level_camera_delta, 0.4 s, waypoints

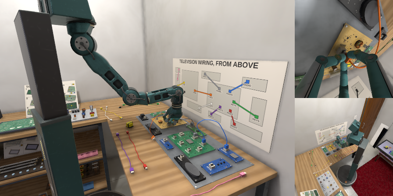R 129 447 947, -21 78 59, -28 -62 73, 9, tips 0 -4 149, 15 9 151, -15 9 151. Base. Camera 1294, -1 28 96, 100 5 0

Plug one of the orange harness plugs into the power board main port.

R500502501496501497503t500500500i468481475m533481474 B500500500
